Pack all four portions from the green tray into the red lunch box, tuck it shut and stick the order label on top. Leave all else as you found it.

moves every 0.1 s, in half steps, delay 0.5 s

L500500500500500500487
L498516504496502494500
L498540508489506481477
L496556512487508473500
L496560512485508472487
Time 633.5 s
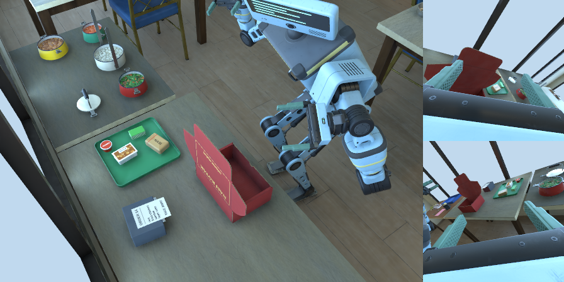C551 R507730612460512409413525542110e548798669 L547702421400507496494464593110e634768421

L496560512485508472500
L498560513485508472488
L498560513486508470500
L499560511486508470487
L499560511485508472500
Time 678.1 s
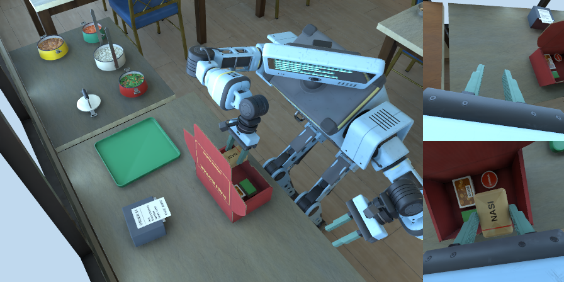C551 R516766441472594482445500584057e487719513 L579741356425564482477500597035e671763369

R500532500
R500530500
R500524500500500500510
R500512500500500500509
hold
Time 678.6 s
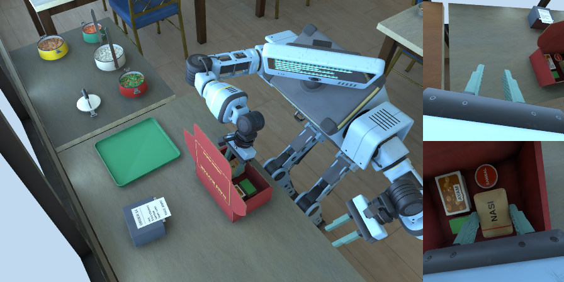C551 R515781440473594482445500584057e486727513 L579740356425564482477500597035e671763369

hold
hold
hold
R500476500
R500452500
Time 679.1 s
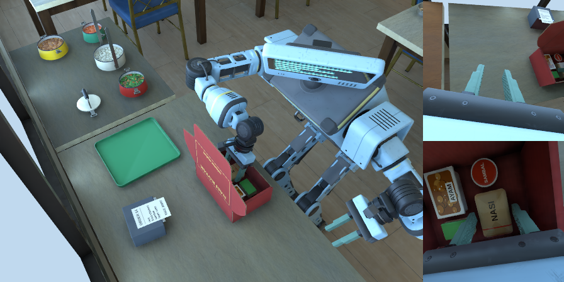C551 R515786440473594482445500584066e486730512 L579740356425564482477500597035e671763369

R500436500e505458503
R500430500
R501420503
R501416512500500500496
R504418527
R509428540501500498496
R506456532
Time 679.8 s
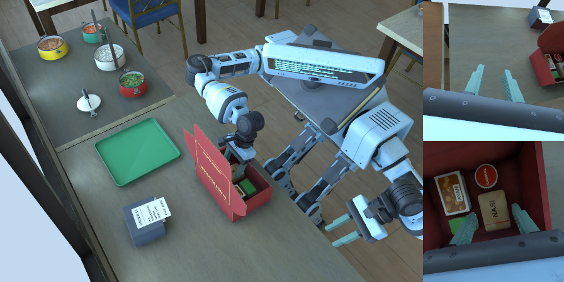C551 R515776440472594482445500584066e487723513 L579741356425564482477500597035e671763369

R501486512500500500496
hold
R501502498500500500496
hold
R500500500500500500496
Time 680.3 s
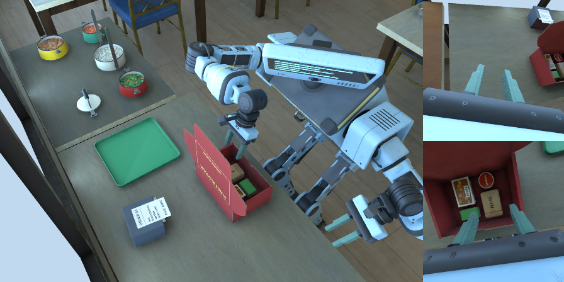C551 R517756446473595482445500584059e487714519 L579740356425564482477500597035e671763369

hold
R500500500500500500496
hold
R500500500500500500496
B495501500
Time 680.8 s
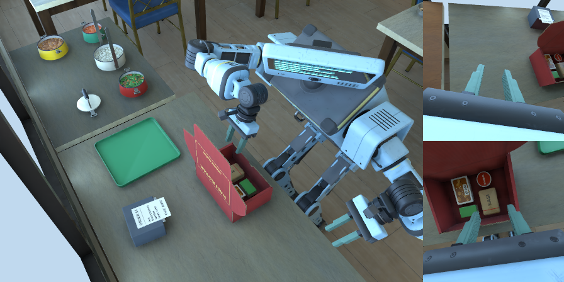C551 R517755447473595482445500584047e487714519 L579740356425564482477500597035e671763369

R500500500500500500495 B483503500
B468506501
B455509501
B447511501
B445511501
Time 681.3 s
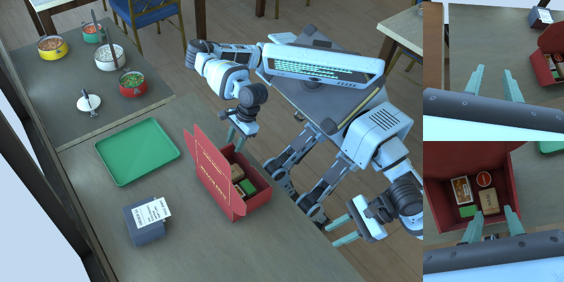C551 R517755447473595482445500584040e488714519 L579741356425564482477500597035e672763369

B450510501
B461508501
B477505500
B492502500
hold
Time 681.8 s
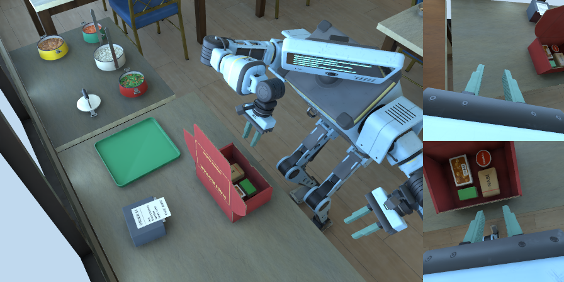C551 R537755455473595482445500583035e509714528 L599740364425564482477500597035e694763378

hold
hold
hold
hold
hold
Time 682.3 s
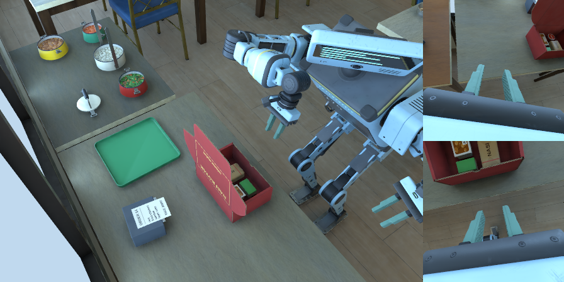C551 R551755460473594482445500583035e520714532 L614740369425564482477500597035e705763382

R456496498497486505500 L470534492502504514500
R413490499496472509500 L443566485504510529500
R394484501496466509500 L423578488504516531500
R398476503493466510500 L415566496504520529500
R403466505491466509500 L405548506502526523500
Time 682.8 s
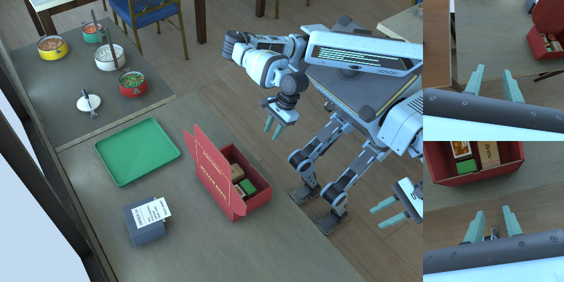C551 R550755460473595482445500583035e520714532 L613740369426564482477500597035e705763382

R404462508492466507500 L398530516500530518500e446514482
R407458507492466507500 L396512524498532508500e430494465
R411458507490466506500 L399498528496532500500e414480457
R421458505491468504500 L406486527494528495500e404474459
R427464504491470504500 L413480526493526492500e388484469
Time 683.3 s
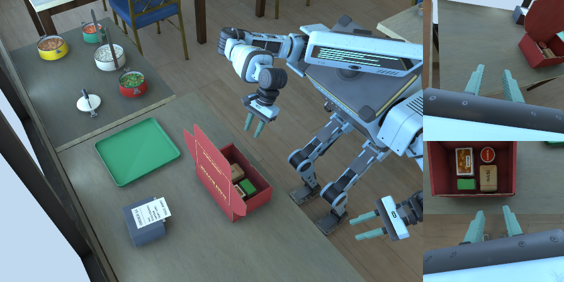C551 R528751460472591470425499566035e515719548 L595756367411546495491493599035e699780388

R429466503492470503500 L416474525493524487500e376480476
R426470501492468503500 L413468526491522482500
R427474499492466503500 L411462525488520479500
R429484494492466503500 L411458525487518476500
R433498487493464501500 L411456521487516473500
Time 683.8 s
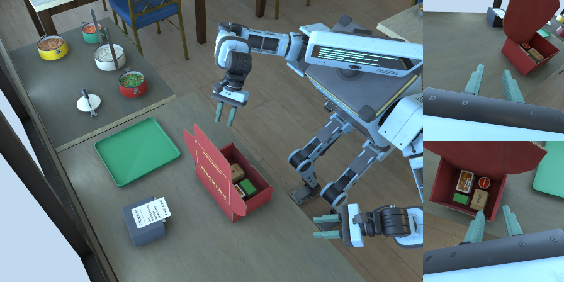C551 R505739461479587455409499541035e514721557 L569757373412544518518495598035e676777378

R435518479496464500500 L412454519484514470500
R451524478496472498500 L419454515484512470500
R475516487498486499500 L427456513486510470500
R495502497499496502500 L439462510487506476500
R502498501 L465476507492502485500
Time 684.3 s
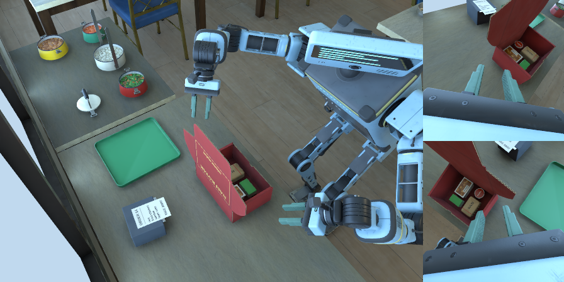C551 R485732460493583445401500512035e514723553 L545748380427561530537499593035e640761375

L488492501496500494500
hold
hold
hold
Le507494495
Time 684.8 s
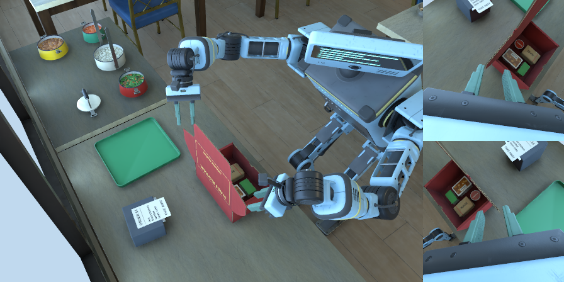C551 R477736457503582443400500495035e514724546 L526737383448581527546500589035e615736385

L500500500499500502500e515484487
L501498498e521478486
Le522474487
Le519472489
Le515474492
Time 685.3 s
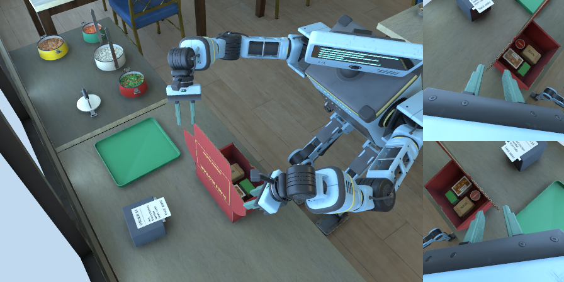C551 R477736457503582443400500495035e514724546 L526737383449582526545500589035e615735385

Le520470492
L500500500e517468493
Re499500502 Le515470496
Le514472498
L500498500e512474499
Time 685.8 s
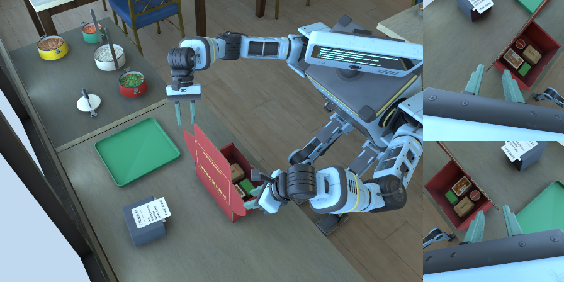C551 R477736457503582443400500495035e514724546 L526737383449582526545500589035e620728382

Le509482500
hold
hold
hold
hold
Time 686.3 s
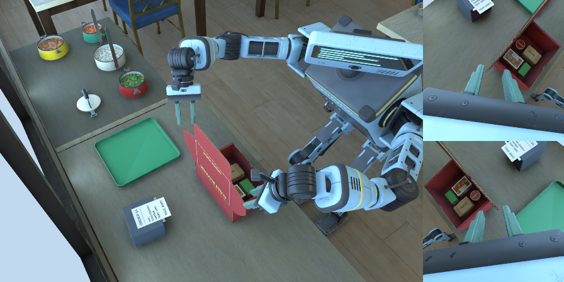C551 R477735457503582443400500495035e514724546 L526737383449582526545500589035e624720381

R501516485 L491516504
R504532470501500498500 L483532507
R503540468 L479538507500498500500
R502534474 L481532506
R504528479 L484528510
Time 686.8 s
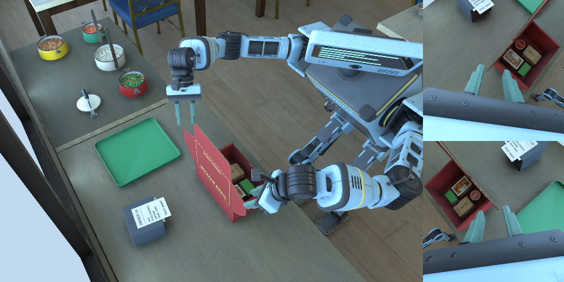C551 R477736457503582443400500495035e514724546 L526737383449582526545500589035e624720381

R503524486500500500489 L487524509500500500489
R507514495 L497516510
R516504504500500500487 L510504512500500500477
R522498509 L517498515
R522500509500500500493 L516498517500500500493
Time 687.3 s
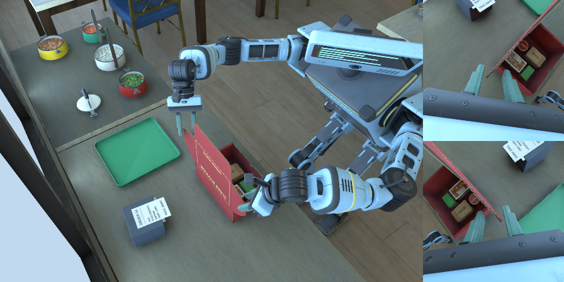C551 R478744450504582443400501495035e514728541 L521745385449582525545500590035e622724382

R522500504500498500493 L513498518500500500493
R519500503 L513498515
R513498500 L508498511
R509498500500504500500 L503498508500498500500
R511500501501516503495 L504500511499484502500
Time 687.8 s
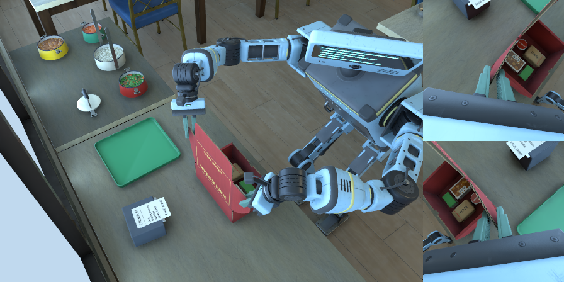C551 R482746450504582443400501495006e514729545 L523747389449582526545500589007e624725380

R517502502500530504500 L507500517496470503500e528484489
R521500502500538504500 L511500519495462502500
R521502502500540504500 L511502519496460503500
R522502500500538504500 L509502518498460504500
R522504500500538504500 L506504519499462502495
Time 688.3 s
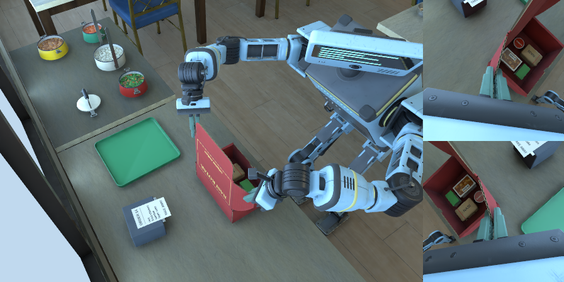C551 R485746451500582443400500499002e513730548 L525747391448582523541500591004e628725379

R521504497501538503500e503480495 L506504519499462502500
R520504496501538503500e504480488 L504504518499460502500
R521504495501538503500e503480481 L504506518499460502500
R521506495499538502500 L504506520501462503500
R519506494499538502500 L502508519501462503500
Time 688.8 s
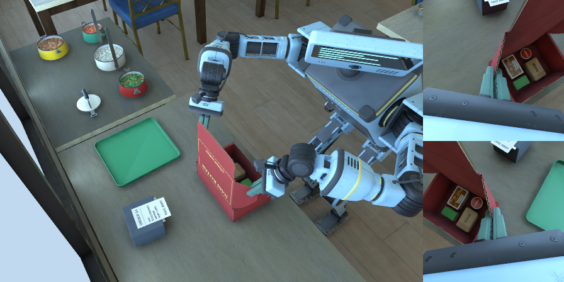C551 R491747452477581446406497535002e513728553 L528747396441581500506504600003e633720377

R520506492500538500500 L502508519502462501500
R518508491498538499500 L499508520504462500500
R516508490496536498500 L499510520506462501500e468484524
R516510490496536498500 L497510519505464503500e470486523
R518510491495534497500 L500512518504466504500e471492521
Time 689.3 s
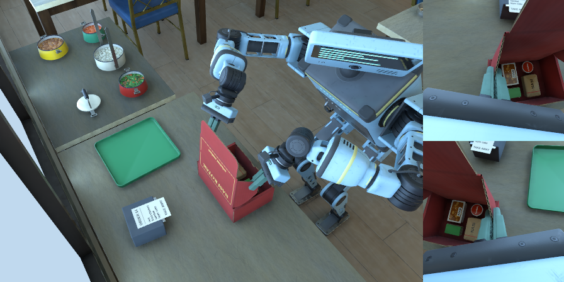C551 R496747450458578455425497566002e514724550 L528748401441578479470503595002e630716380

R521520499490520506500 L509520518498480513500e491504504
R525528508487504518500 L519528516490494520500e509508491
R527536513486496524500 L523536516486504524500
R524538514487494525500 L522540513484506523500
R522542513489492526500 L521542511480508521500
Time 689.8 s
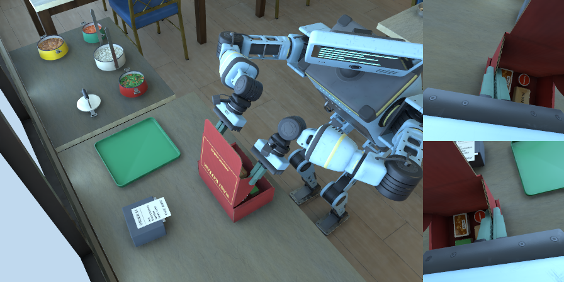C551 R500749448444576467452502588002e516722540 L528749406448576461439499579002e622712386

R518546513491490527500 L518544509479510521500
R513548513492488530500 L515546505477510520500
R510546512493488528517e496526516 L512544504477510515500
R506534505497492514500e498516508 L505530503485508508500
R500514500500496504500
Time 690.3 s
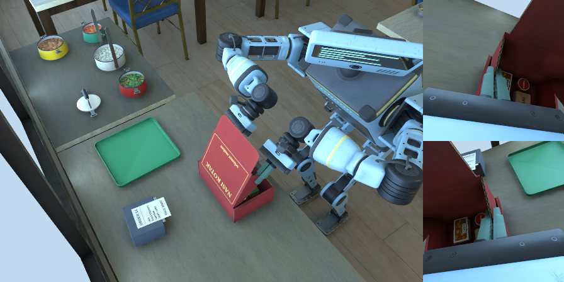C551 R506755452428554457451504587002e514727546 L534756410432554451440496580003e626716382

hold
hold
hold
hold
hold
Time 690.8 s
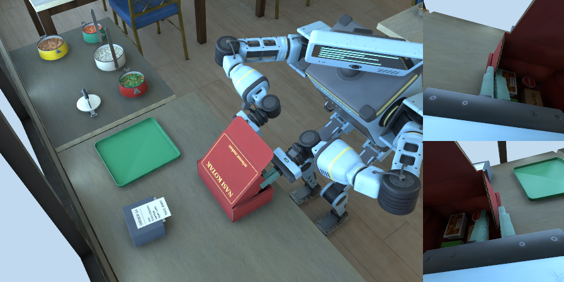C551 R509763454422537449445499583019e513733549 L538763411421536450446500584002e626723380

hold
R497500501
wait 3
R519490512
R541480525
R555472528501496498500
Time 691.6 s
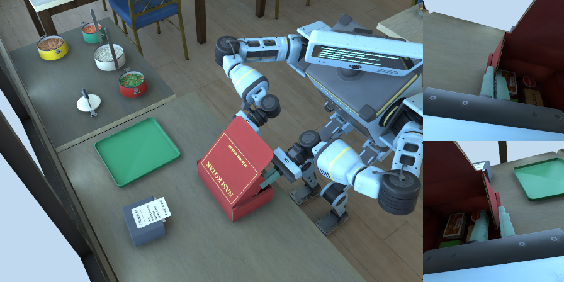C551 R508763455423537449444499583019e513733549 L538763411421536450446500584002e626723380

R563468522504492496500e504470497
R570460508509482491500
R576452496511474487503
R569450492513468487500
R555446494513466491500
R538446499511464496500
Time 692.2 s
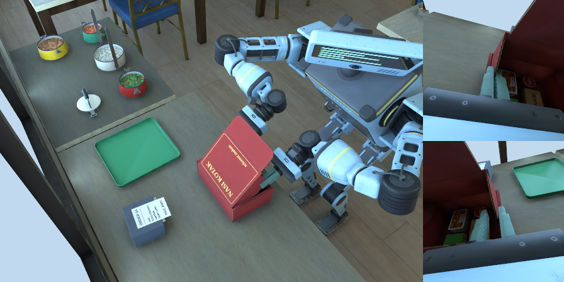C551 R518759459424538447443499582019e513730549 L537763411421536450446500584002e626723380

R526448502509462500500e507470553
R509450504510462503500
R499452506509464504503
R489454508507464508500
R481460511505464512503
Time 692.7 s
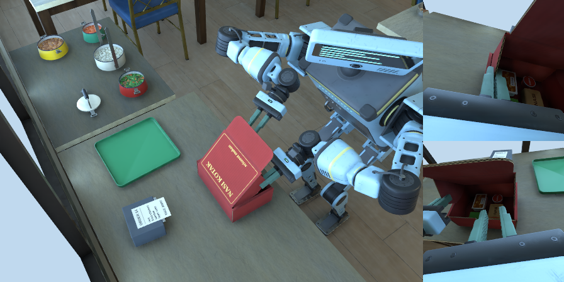C551 R535745459443550435423496564022e514720553 L537763411421536450446500584002e626722380

R473464513504464513500
R469468513504464513500
R465472512504466515500
R462474513501466516500
R460478513500466518500
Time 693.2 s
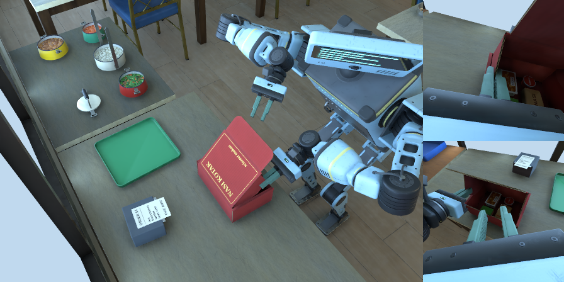C551 R536732461465554423407487534027e516717570 L538763411421536450446500584002e626723380

R460482513502466519503e505516530
R461488512501466521500e504514522
R462492510498468521500e503518517
R462498510496468521500e501522512 Le496496503
R465502507496468522500
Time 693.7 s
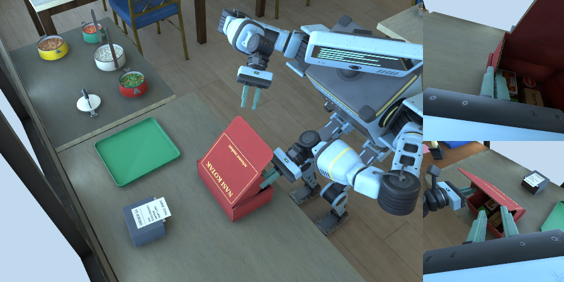C551 R528724465483552416404474503027e518722582 L538763411421536450446500584002e626723380

R470510505493470523500
R479520503491470522503
R487526498488472523500
R499534493486474524505
R513546487481476524500
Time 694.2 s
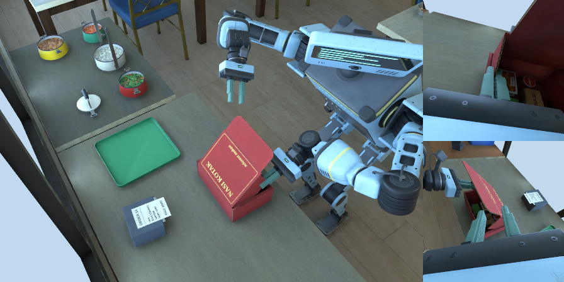C551 R518721468500549413413456475030e518727586 L538763411421536450446500584002e626722380

R524550483480478521500
R519534489487488513500
hold
R500500500
hold
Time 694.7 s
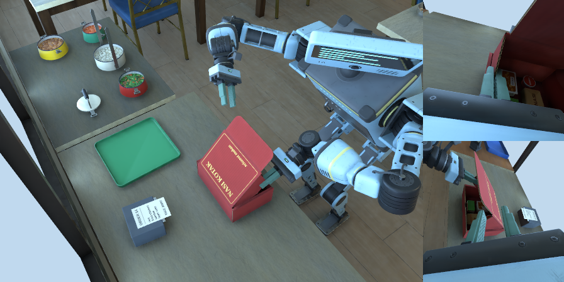C551 R514728467513541410433436462030e518737587 L538763411421536450446500584002e626722380

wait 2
R506510474501500498500
R512518450502502496500
R513520444 L499506497
R509516455e488494461
R504510475
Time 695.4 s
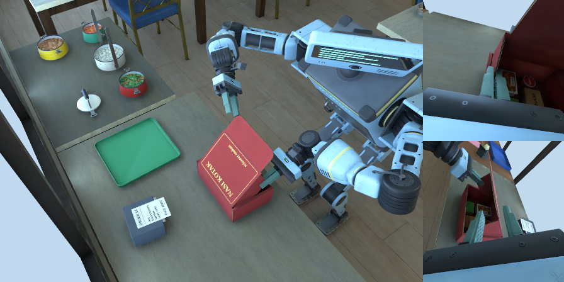C551 R517733465517535408442428463035e518741588 L538763411421536450446500584002e626722380

hold
R500502500
R500502500501500498465 L499506497500498496518
hold
hold
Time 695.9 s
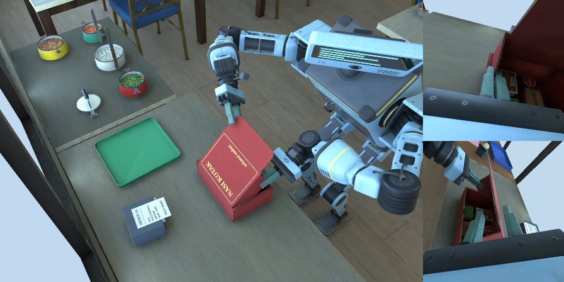C551 R520737454516535408440429462035e515740578 L538763411421536450447500584002e626722380

hold
hold
hold
hold
L526488515
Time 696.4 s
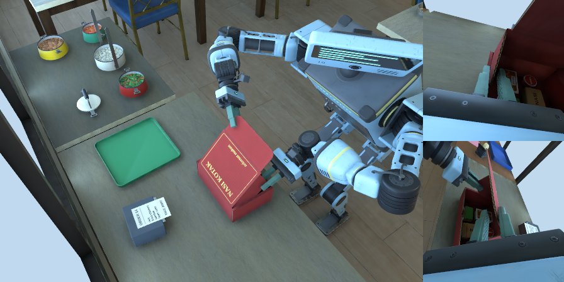C551 R520737454517535408440430462005e515740578 L537764411422537450446501584020e626722380

L553478524500502500500e519484494
L569478496502506496500e558480478
R502504501501500503500 L573486456503510495500e609490456
R512520508493500514500 L574492428502512492500e643506451
R524538514487500527500 L566492426503514490495e654510461
R529548519483500530500 L539476457504520487500e621496482
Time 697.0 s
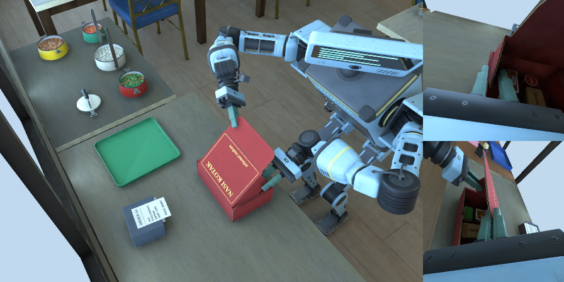C551 R520737454516535408440429463002e515740578 L541762413422537450446501584020e628721379

R525550517482500531500 L512458490505524485491e573488496
R521548513482500531500 L496446507505526485500e543496499
R519546512482500531500 L495444511506528483500e530502499
R515538510482500531500 L497446510506528483500e521502499
R513530506481500533500 L497446510505528485491e513494502
